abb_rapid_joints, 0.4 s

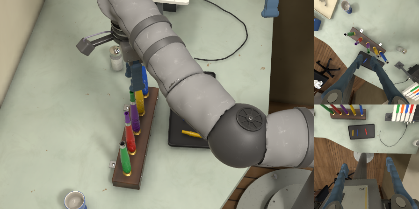R joints 124 34 -81 118 -94 124 -139, 327 -94 424, 0 0 -100, 10 -99 0, 124. L joints 103 15 -93 72 -117 116 -142, 597 47 274, -1 1 -100, 34 -94 -1, 25. Camera 472 680 1139, 7 -55 -83, -100 -8 -3
T_ROB_R: MoveAbsJ [123.8,33.7,-80.8,118.4,-94.5,123.7,-138.6], vmax, fine, tool0;
T_ROB_R: g_MoveTo 124.0;
T_ROB_L: MoveAbsJ [102.7,15.1,-93.1,71.8,-116.8,116.3,-141.9], vmax, fine, tool0;
T_ROB_L: g_MoveTo 24.8;

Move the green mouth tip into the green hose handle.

T_ROB_R: MoveAbsJ [123.8,33.8,-80.8,118.4,-94.4,123.6,-138.6], vmax, fine, tool0;
T_ROB_L: MoveAbsJ [100.5,14.1,-93.3,70.3,-117.7,113.6,-140.4], vmax, fine, tool0;
